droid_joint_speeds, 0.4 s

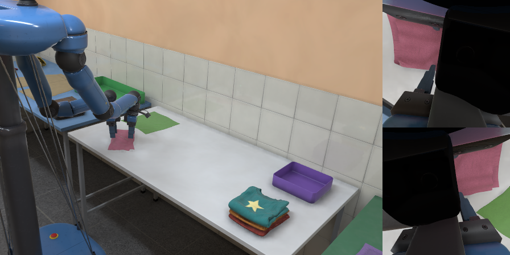R joints -25 30 60 4 -92 -111, 550 23 40, -5 5 -100, 69 72 0, 56. L joints -16 8 93 2 -98 -28, 477 94 39, 4 -5 -100, -70 -72 1, 52. Torso joints 708. Base. Camera -639 -1537 953, 67 62 -40, 69 -72 5

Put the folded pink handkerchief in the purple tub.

[-0.02, 0.01, -0.17, -0.02, 0.17, 0.01, 0.40, 0.00, 0.00, -0.15, 0.00, 0.17, 0.00, 0.40, 0.000, 0.000, -0.003, -0.003]
